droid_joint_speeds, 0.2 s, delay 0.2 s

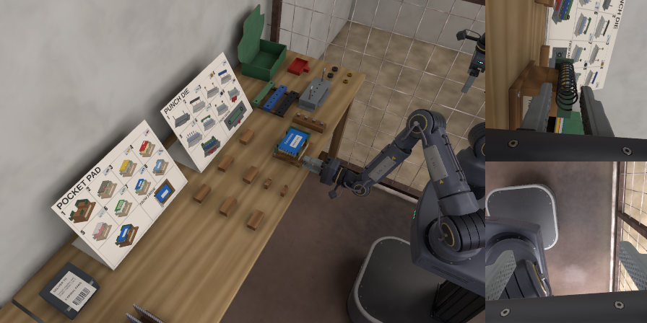R joints -13 -29 -5 105 -23 106 2, 201 -326 353, 0 0 -100, 0 -100 0, 110. L joints -50 85 -43 108 35 -70 -68, 604 66 66, 100 1 0, 0 5 100, 29. Torso joints 497. Base. Camera 342 1005 1196, 32 -55 -77, -86 -50 0

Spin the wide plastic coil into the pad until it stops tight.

[0.00, 0.00, 0.00, 0.00, 0.00, 0.00, 0.00, 0.00, 0.55, -0.30, 0.60, 0.00, -0.33, -0.33, 1.61, 0.73, 0.000, 0.000, 0.000, 0.00]
